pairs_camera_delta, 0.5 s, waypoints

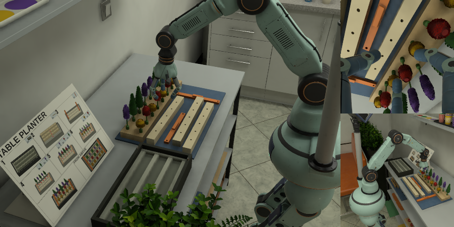R -26 -83 1530, -6 79 61, -92 -28 27, 60, tips 0 -37 146, 33 19 147, -33 19 147. Base. Camera 981, 0 -81 -59

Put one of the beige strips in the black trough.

position x=+26 y=+28 z=+11 rotation rx=+0.0 ry=-0.1 rz=+0.1 grip=+1 thumb thumb_x=+0 thumb_y=+0 thumb_z=+0 index index_x=+0 index_y=+0 index_z=+0 middle middle_x=+0 middle_y=+0 middle_z=+0 | base forward=+0 left=+0 turn_left=+0.0
